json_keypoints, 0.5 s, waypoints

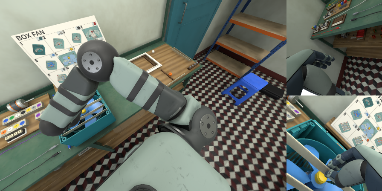R 506 71 149, 21 5 -98, 96 -20 19, 0, tips 13 34 103, 20 42 105, 5 44 104, -8 36 47. L 141 589 169, 0 0 -100, -63 -78 0, 81, tips 13 10 103, 18 -89 104, 3 -89 105, -11 -90 102. Base. Head -43 57. Camera 105 -44 640, 40 -37 -84, -68 -74 0
{"right": {"points": [481.4, 63.9, 266.2, 496.7, 72.5, 147.1, 515.9, 68.5, 150.9], "thumb": [12.7, 34.4, 102.9], "index": [19.8, 42.0, 105.2], "middle": [5.0, 43.9, 104.4], "ring": [-8.2, 35.8, 47.2]}, "left": {"points": [141.0, 589.5, 288.7, 109.5, 550.1, 168.8, 172.7, 628.4, 168.7], "thumb": [12.6, 10.3, 103.3], "index": [17.7, -89.0, 104.3], "middle": [3.4, -89.5, 105.3], "ring": [-10.6, -90.1, 102.1]}, "base": [0.0, 0.0, 0.000], "head": [-0.743, 0.999]}

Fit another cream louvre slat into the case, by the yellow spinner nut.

{"right": {"points": [481.4, 69.0, 243.9, 497.0, 73.5, 124.6, 516.2, 69.7, 128.6], "thumb": [22.5, 75.5, 70.8], "index": [10.3, 12.5, 83.7], "middle": [2.9, 21.6, 87.4], "ring": [-8.2, 35.8, 47.1]}, "left": {"points": [140.9, 589.7, 288.8, 109.4, 550.2, 168.9, 172.5, 628.4, 168.7]}}
